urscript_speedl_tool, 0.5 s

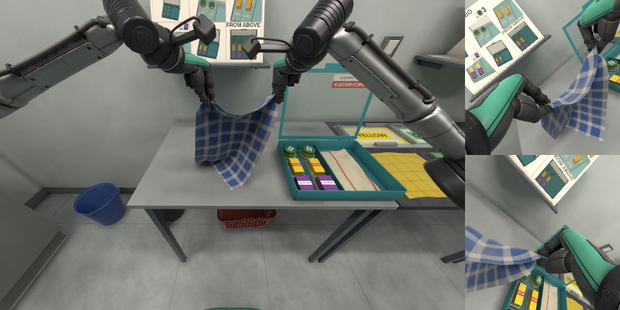R 132 169 445, 10 97 24, -1 -24 97, 0, tips 14 43 124, 24 49 125, 4 47 125, -10 43 56, -22 42 51. L -65 165 420, 19 97 18, -27 22 -94, 0, tips 14 -35 125, 23 -48 125, 6 -48 126, -10 -43 56, -22 -42 51. Base. Head 0 33. Camera 490, 0 66 76, 100 0 0

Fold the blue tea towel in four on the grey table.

speedl(in_tool([-0.020, -0.044, -0.203, -0.20, -0.05, 0.02]), a=5) # right
rq_move(254) # right
set_thumb([0.000, 0.000, 0.000]) # right
set_index([0.000, 0.000, 0.000]) # right
set_middle([0.000, 0.000, 0.000]) # right
set_ring([0.000, 0.000, 0.000]) # right
set_little([0.000, 0.000, 0.000]) # right
speedl(in_tool([0.029, 0.003, -0.190, 0.16, 0.15, 0.27]), a=5) # left
rq_move(255) # left
set_thumb([0.000, 0.000, 0.000]) # left
set_index([0.000, 0.000, 0.000]) # left
set_middle([0.000, 0.000, 0.000]) # left
set_ring([0.000, 0.000, 0.000]) # left
set_little([0.000, 0.000, 0.000]) # left
set_base([0.000, 0.000, 0.000])
set_head([0.00, 0.00])
